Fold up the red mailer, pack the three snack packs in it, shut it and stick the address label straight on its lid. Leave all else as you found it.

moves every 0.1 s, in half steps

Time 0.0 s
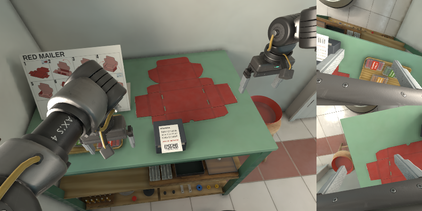C552 R581619357500600500401500484110e631534309 L460628307500600500401500484110e457546246

hold
R500496500 L500494500
R500482500e500484500 L500482500e500484500
R500466500e500466500 L500466500e500466500
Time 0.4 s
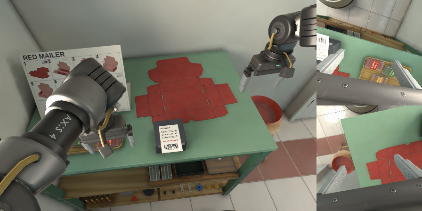C552 R581617357500600500401500484110e631534309 L460626308500600500401500484110e457545245

R501450498e501452498 L502450501e500452500
R503444499e499450496 L503444499e504448499
R502446501e499452496 L500446500e504450499
R500454500e500456500 L500454500e500454500
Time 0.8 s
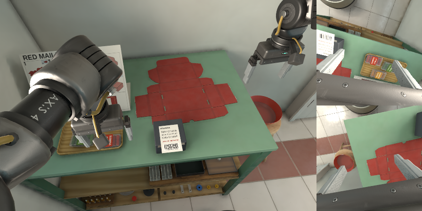C552 R581606357500600500401500484110e631524308 L460615307500600500401500484110e458535245

R500458500e499456502 L500458500e498458499
R500458500e500456500 L500458500e498456499
R500454500e500454500 L500454500e500454500
R501460498e501456504 L501460498e497458501
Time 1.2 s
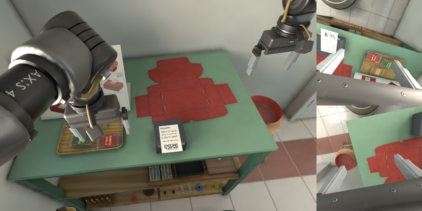C552 R581599357500600500401500484110e631515308 L460607308500600500401500484110e458526245

R500474500e500466506 L500474500e495468503
L500490500
hold
hold
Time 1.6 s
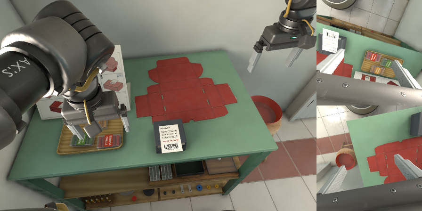C552 R581596357500600500401500484110e631511309 L460604308500600500401500484110e457522246

hold
hold
hold
B500500505
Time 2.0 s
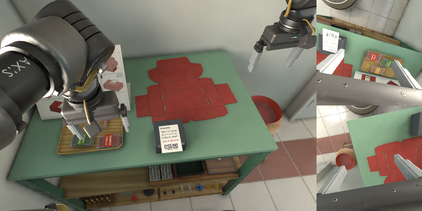C552 R581595357500600500401500484110e631511309 L460604307500600500401500484110e457522246

B500500514
L500500500 B500500526
L499500497 B500500537
R497498497 L497500495 B500500547
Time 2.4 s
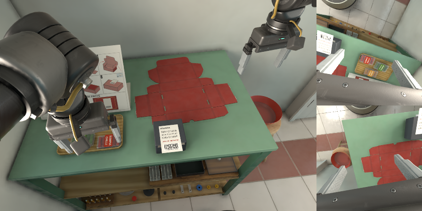C552 R571596355500600500403500476110e625511311 L454604296500600500403500476110e456522237

B500500556
B500500565
B500500571
L501500498 B500500577
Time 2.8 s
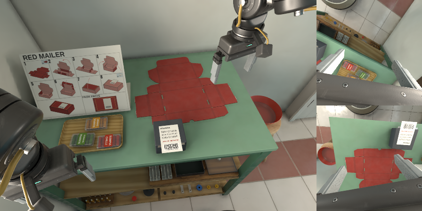C552 R547596348500600500409500459110e610511315 L443604268500600500409500458110e456522212

R499500497 B500500581
B500500583
L501498498 B500500585
B500500584
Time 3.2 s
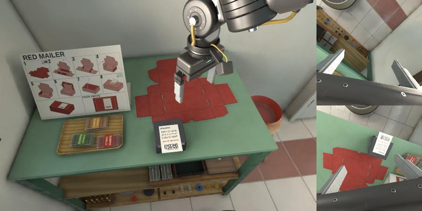C552 R519596333500600500421500438110e588511316 L437604231500600500421500438110e463522179

B500500581
R502498501 B500500578
B500500573
B500500566
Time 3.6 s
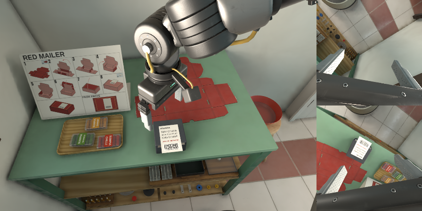C552 R500595316500600500435500424110e569511312 L439604200500600500435500424110e477522151

B500500558
R501500503 L501500503 B500500548
L501498504 B500500539
R503500505 B500500528
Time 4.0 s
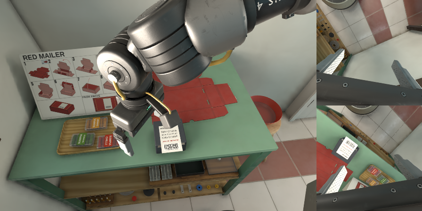C552 R487595300500600500447500415110e556511307 L445604176500600500447500415110e489522135

L499498504 B500500516
L501500504 B503500506
B513500501
L499500504 B528500499
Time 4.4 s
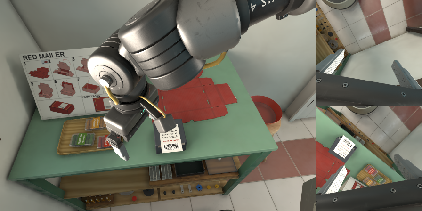C552 R484595300500600500449500414110e553511307 L444604175499600500449500414110e490522133

R494504505 B543500499
B553500500
R492506506 B556500500
B553500500
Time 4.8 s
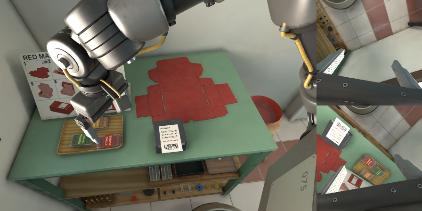C552 R464596312500600500449500414110e536511317 L424605187500600500449500414110e473522143

B541500500
B526500501
B510500499
B501500492
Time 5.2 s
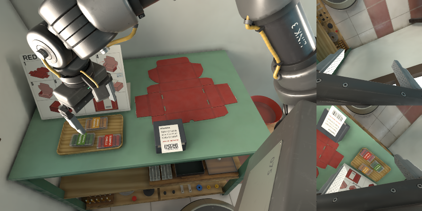C552 R456596316500600500449500414110e525511323 L416605192500600500449500414110e462522150

B499500481
B500500469
R498504508 L495500509 B500500458
B500500448
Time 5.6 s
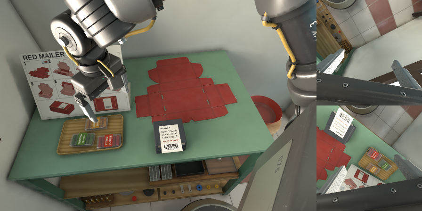C552 R464596326500600500441500419110e532511326 L412604206500600500441500419110e456522158

B500500439
L504498499 B500500431
R504498501 L504498501 B500500426
B500500421
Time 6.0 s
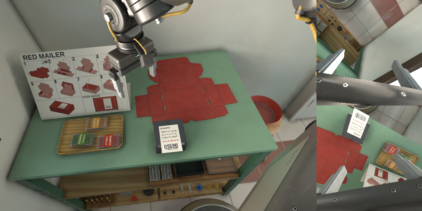C552 R483595345500600500426500433110e548511331 L408604237500600500426500433110e442522181

R501500504 B500500418
B500500416
B500500415
B500500419
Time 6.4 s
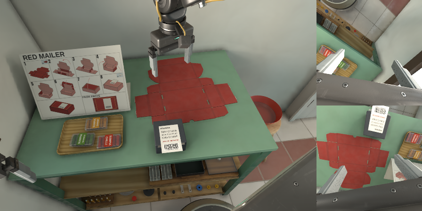C552 R510595362500600500412500452110e570511333 L412604275500600500412500452110e431522212

B500500420
B500500426
B500500432
R501500498 B500500441
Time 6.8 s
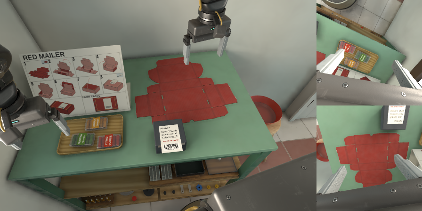C552 R533595370500600500405500469110e589511330 L420604303500600500405500469110e427522241

B500500450
L499500497 B500500460
R496500499 L499500497 B500500471
R496500499 L497500497 B500500483
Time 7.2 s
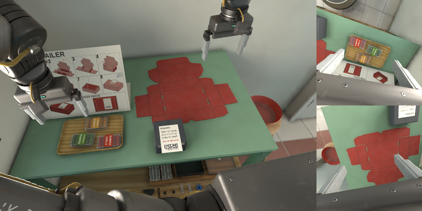C552 R549596373500600500402500481110e600511327 L429604321500600500402500481110e428522258

hold
R497498497 L497500495
hold
L501500498
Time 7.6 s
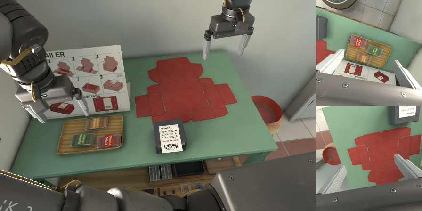C552 R549595373500600500402500482110e600511327 L429604321500600500402500482110e428522259

hold
hold
hold
R500500500
hold
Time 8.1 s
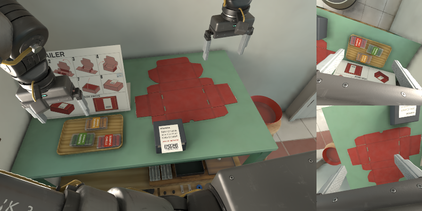C552 R549595373500600500402500482110e600511327 L429604321500600500402500482110e428522259

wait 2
L500500500
L497500497502502501500
L490502493503504499500
L483502486504508499500
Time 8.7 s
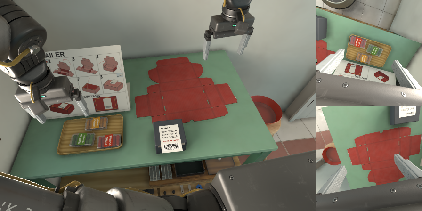C552 R549595373500600500402500482110e600511327 L428604321500600501401500483110e427522258

L477506480506512500500
L472508477509514499500e483516459
L468512473509518499500e483520453
L467516471511522499500e481526448
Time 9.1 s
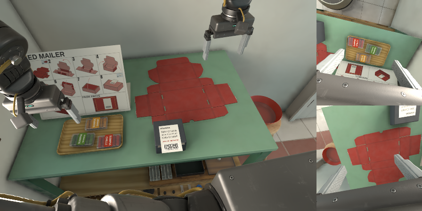C552 R549595373500600500402500482110e600511327 L423606316501600506400502493110e424526250

L468524469511526499500e474538444
L468532467513530498500e472546441
L472540468513534498500e470554441
L479548473515538498500e470562442
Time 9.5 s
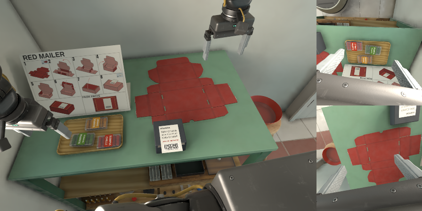C552 R549595373500600500402500482110e600511327 L417612310505599515401503513110e418535238

L487554481517544499500
L499562489519548500500
L509566499521554500500e471588464
L522570509522560503500e471598478
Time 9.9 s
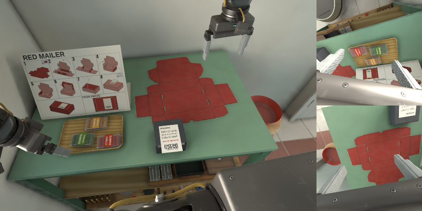C552 R549595373500600500402500482110e600511327 L416624307512596525411500545110e413550229

L535572523524564503500e472600489
L546568535525568506500e475594505
L559564546529572509500e479598521
L570556557529576513500e479592535
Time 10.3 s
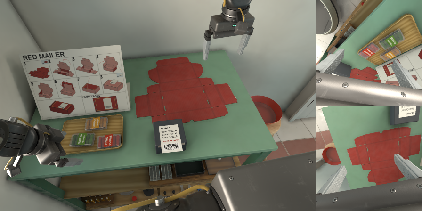C552 R549595373500600500402500482110e600511327 L424638314523592533441486580110e407570229

L580548565531578516500e482580551
L587538569532580518500e489574563
Re498500499 L591528570535582523500e493562571
L595518573536584526500e495548584
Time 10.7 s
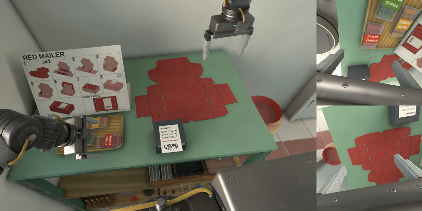C552 R549595373500600500402500482110e600511327 L441646327532587538494462592110e405586241

L593506571537582528500e500530588
L592500566537580530500e505522592
L589492559536580534500e509508593
L581488555535576536500e511494587
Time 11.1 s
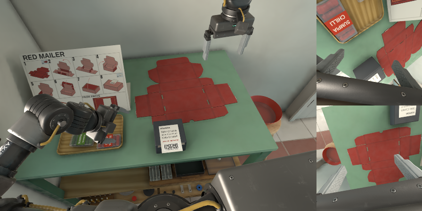C552 R549595373500600500402500482110e600510327 L459647341535585540552447567110e406590260

L573484548533570535500e514480584
L567482542531568535500e517474581
L560478537529564536500e519468575
L551480531527558535500e520468565
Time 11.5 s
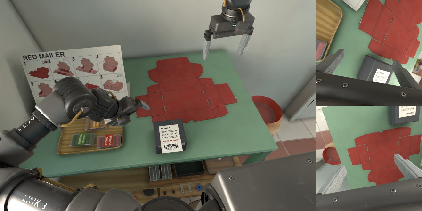C552 R549595373500600500402500482110e600511326 L473643350534585541586455522110e409585276

L542482526523552532500e519466554
L533484521520546529500e517468545
L526484518519538527500e519464539
L519484514516532524500e517470533
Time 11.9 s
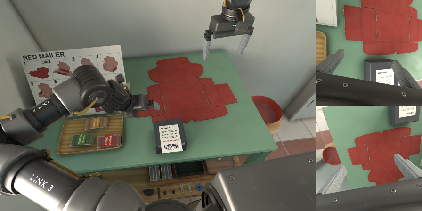C552 R549595373500600500402500482110e600510327 L480640354529585544596474486110e413578286

L514488510512526521500e515472526
L510490507508520515500e511476518
L507494504505514510500
L505496504503508505500
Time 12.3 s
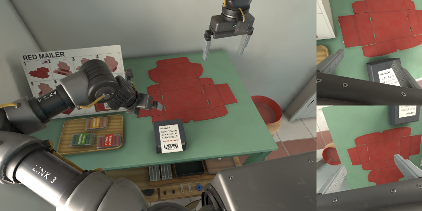C552 R549596373500600500402500482110e600511327 L482638356526585545595486471110e415574289

L502498501501502503500
L500500500
hold
hold
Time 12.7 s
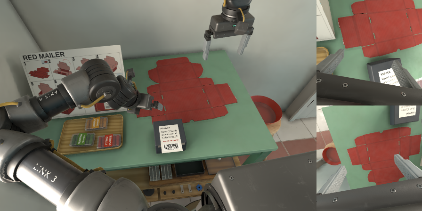C552 R549595373500600500402500482110e600511327 L483638356526585545594488470110e415574290

R505506512501518504460 L498502508499498502460
R507514523501542509460 L497506518497496501460
R514526542502568515460 L496514534494492505460
R518534556500588519460 L493520550494488506460
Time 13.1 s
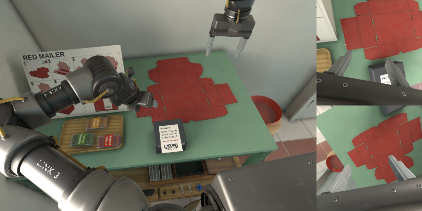C552 R551599379493600502401493514078e604513331 L481640361522587544596489473071e417574293

R522538563502598521460 L489522562491486508460
R522536565501602523460e566550564 L487524567491484508460
R520534563504600522460e563554561 L487524567491484508460
R522536563502600521460e551552551 L486524567493484508464
